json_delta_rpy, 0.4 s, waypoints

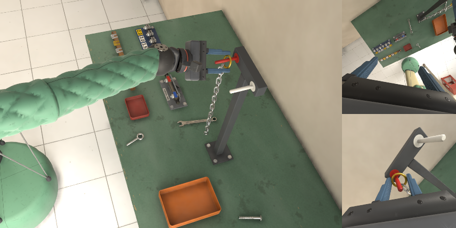R 971 325 515, 81 55 -21, 32 -71 -62, 41. L 720 520 701, 0 0 -100, 0 -100 0, 110. Camera 1032 -404 1296, -15 53 -84, 93 37 6

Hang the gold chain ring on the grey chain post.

{"right": {"position": {"x": 0.0, "y": 0.5, "z": 0.1}, "rotation": {"roll": 0.1, "pitch": 0.0, "yaw": 0.0}, "grip": 0.58}, "left": {"position": {"x": 0.2, "y": 0.2, "z": -0.2}}}
